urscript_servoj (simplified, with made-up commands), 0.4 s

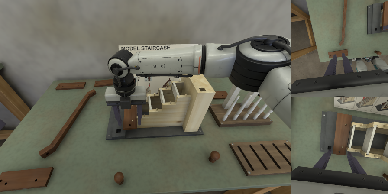R joints 97 3 -104 74 -79 79 70, 485 31 807, 0 0 -100, -3 -100 0, 68. L joints 101 74 -79 109 -79 109 37, 389 380 953, 0 0 -100, 0 -100 0, 22. Torso joints 260. Base. Head -5 42. Camera 153 -7 1236, 74 -6 -67, -8 -100 0
right: servoj([1.6956, 0.0512, -1.8163, 1.2843, -1.3815, 1.3777, 1.2273])
right: rq_move(120)
left: servoj([1.7695, 1.2910, -1.3846, 1.8975, -1.3872, 1.9052, 0.6442])
left: rq_move(211)
set_torso([0.260])
set_base([0.000, 0.000, 0.0000])
set_head([-0.0822, 0.7330])

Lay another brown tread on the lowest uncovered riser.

right: servoj([1.7996, 0.1867, -1.7731, 1.4280, -1.3267, 1.4449, 1.3380])
right: rq_move(88)
left: servoj([1.7701, 1.2901, -1.3843, 1.8988, -1.3869, 1.9059, 0.6463])
set_base([0.000, 0.000, -0.0003])
